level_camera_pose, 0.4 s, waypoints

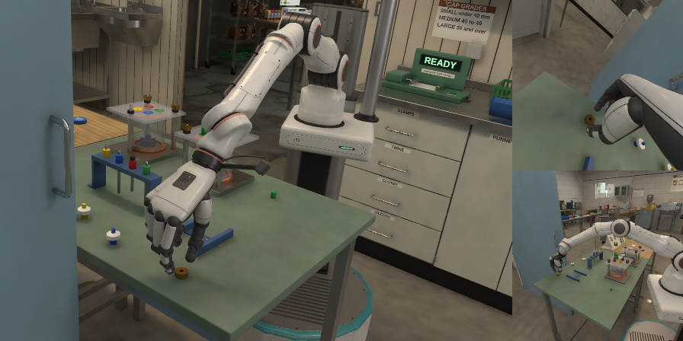R -92 569 896, -1 100 0, -60 0 -80, 21, tips 21 37 177, 22 96 178, 8 62 106, -14 57 94, -30 56 85. Base. Camera 611, 4 37 93, 99 -11 0
R477642474499600500440500420021t500500500i500500500m500500500r500500500l500500500 B500500500

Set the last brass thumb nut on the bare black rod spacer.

R477647474500600501440501420021m500500499r500500499l501500500
